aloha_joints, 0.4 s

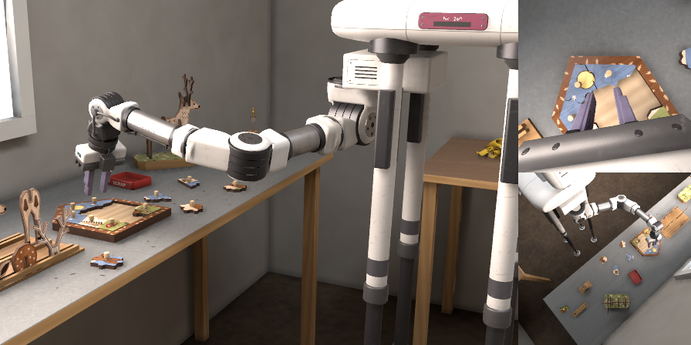R joints -75 84 75 81 92 84 20, 787 323 925, 32 -14 -94, -40 -92 0, 30. Torso joints 605. Base. Camera -262 1586 1385, 42 -87 -25, -90 -43 1
[-1.317, 1.459, 1.307, 1.407, 1.606, 1.475, 0.350, 0.27, 0.605, 0.000, 0.000, 0.000]

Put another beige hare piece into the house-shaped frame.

[-1.430, 1.450, 1.309, 1.526, 1.700, 1.467, 0.024, 0.27, 0.606, 0.000, 0.000, 0.000]
